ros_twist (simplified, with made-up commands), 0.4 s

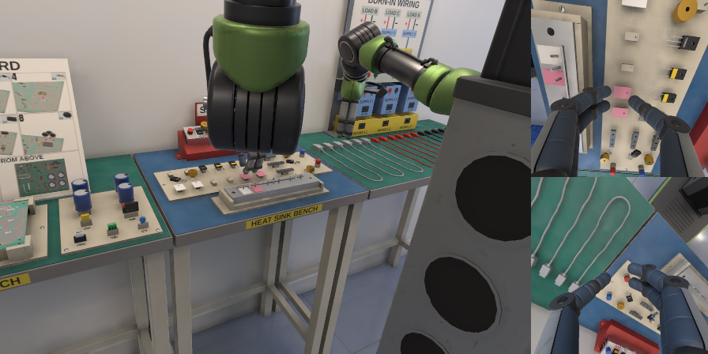R 447 -253 112, 0 0 -100, -71 71 0, 23, tips 0 -21 145, 12 20 146, -12 20 146. L 470 27 46, -1 0 -100, 100 2 -1, 24, tips 0 21 145, 12 -20 147, -12 -20 147. Base. Camera -227 386 392, 77 -46 -43, -48 -87 7

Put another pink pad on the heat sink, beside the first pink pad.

right_twist: {linear: {x: 0.000, y: 0.000, z: 0.000}, angular: {x: 0.00, y: 0.00, z: 0.00}}
right_gripper: {position: 0.024}
right_thumb: {thumb_x: 0.000, thumb_y: 0.000, thumb_z: 0.000}
right_index: {index_x: 0.000, index_y: 0.000, index_z: 0.000}
right_middle: {middle_x: 0.000, middle_y: 0.000, middle_z: 0.000}
left_twist: {linear: {x: 0.003, y: -0.001, z: -0.011}, angular: {x: 0.00, y: 0.00, z: 0.00}}
left_gripper: {position: 0.024}
left_thumb: {thumb_x: 0.000, thumb_y: 0.000, thumb_z: 0.000}
left_index: {index_x: 0.000, index_y: 0.000, index_z: 0.000}
left_middle: {middle_x: 0.000, middle_y: 0.000, middle_z: 0.000}
cmd_vel: {linear: {x: 0.000, y: 0.000}, angular: {z: 0.000}}
